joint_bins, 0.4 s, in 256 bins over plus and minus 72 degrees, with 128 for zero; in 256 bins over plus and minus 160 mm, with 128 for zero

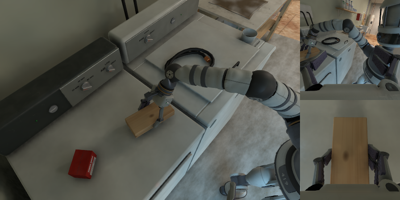R joints 150 -6 -33 72 61 -60 104, 587 -257 977, 45 29 -85, 53 -85 -1, 89. L joints 145 52 75 91 10 -74 118, 321 78 1217, -33 -93 -16, -94 31 14, 120. Torso joints 414. Camera 552 135 1692, 3 -55 -83, -100 2 -6

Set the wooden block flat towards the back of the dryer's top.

119 126 119 115 128 134 160 164 128 128 128 128 128 128 128 255 128
